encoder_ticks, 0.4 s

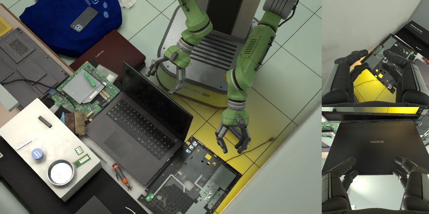R joints -42 -23 8 106 112 84 135, 428 -108 248, 69 -26 -68, 36 93 0, 90, tips 18 -53 146, 18 53 147, -18 53 147, -18 -53 146. L joints -9 -21 37 68 138 50 -57, 570 207 224, 70 23 -68, 37 -93 6, 34, tips 18 25 147, 18 -25 147, -18 -25 147, -18 25 147. Torso joints 519. Camera 1099 86 1671, -37 -11 -92, -35 94 3
1574,1790,2142,3250,3321,3008,3586,90,18,-53,146,18,53,147,-18,53,147,-18,-53,146,1949,1805,2468,2819,3615,2618,1399,34,18,25,147,18,-25,147,-18,-25,147,-18,25,147,519

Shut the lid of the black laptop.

1634,1823,2136,3212,3369,2958,3564,90,18,-53,146,18,53,146,-18,53,146,-18,-53,146,1989,1836,2396,2805,3647,2445,1536,34,18,25,147,18,-25,147,-18,-25,147,-18,25,147,519
